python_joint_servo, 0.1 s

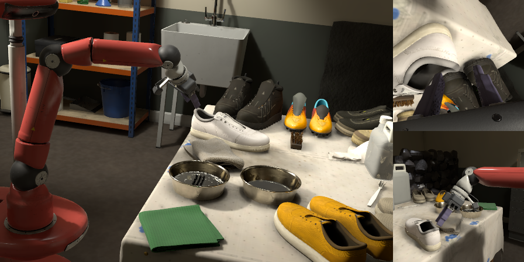R joints -71 11 -58 84 42 65 139, 521 293 122, 29 57 -76, -76 62 17, 42. Torso joints 172. Camera 789 -1249 575, -15 93 -34, 98 19 9
arm.servo_j([-1.239, 0.189, -1.006, 1.467, 0.727, 1.134, 2.426])
arm.gripper.move(0.042)
torso.move(0.172)

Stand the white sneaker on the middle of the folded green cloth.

arm.servo_j([-1.237, 0.191, -1.006, 1.461, 0.727, 1.140, 2.429])
